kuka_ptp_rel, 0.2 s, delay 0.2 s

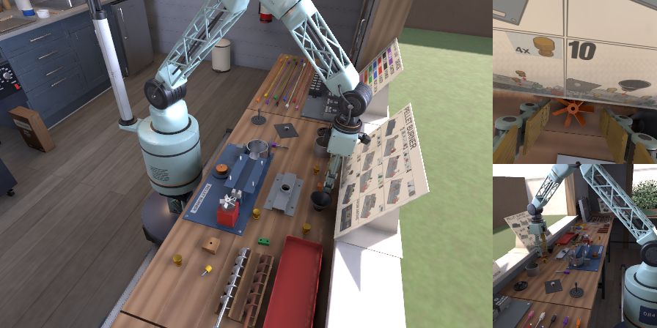R joints 103 37 96 -1 48 -12, -158 -778 58, -1 1 -100, -100 2 1, 77. Torso joints 22. Base. Camera -1009 -691 823, 72 20 -66, 30 -95 3

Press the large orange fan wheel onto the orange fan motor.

; hold
